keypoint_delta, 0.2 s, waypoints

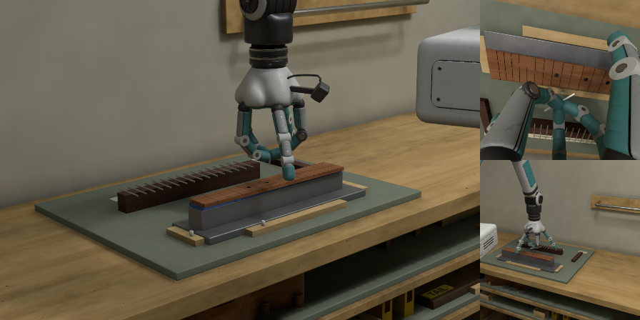R 40 327 1230, 0 100 0, -100 0 8, 0, tips 0 -6 133, 97 -32 141, 6 7 134, -6 6 134, -98 -32 141. Base. Camera 415, -1 26 97, 100 2 0

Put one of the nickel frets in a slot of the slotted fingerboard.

R493501485501500503501500497t500502499i500500500m496497497r504498497l501499499 B500500500
